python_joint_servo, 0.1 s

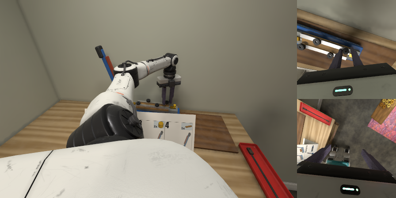R joints 126 15 -84 69 -60 115 -118, 435 -72 460, 0 0 -100, 0 -100 0, 128. L joints 39 84 -35 51 84 -90 -119, 323 738 121, 0 0 -100, 99 12 0, 34. Torso joints 398. Base. Head 80 32. Camera 86 88 569, 15 83 -53, 98 -18 0
right.servo_j([2.202, 0.259, -1.473, 1.200, -1.054, 2.005, -2.053])
right.gripper.move(0.128)
left.servo_j([0.682, 1.472, -0.616, 0.892, 1.471, -1.574, -2.072])
left.gripper.move(0.034)
torso.move(0.398)
base.move(0.000, 0.000, 0.000)
head.move(1.389, 0.560)

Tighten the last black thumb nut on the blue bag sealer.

left.servo_j([0.672, 1.477, -0.617, 0.897, 1.480, -1.569, -2.026])
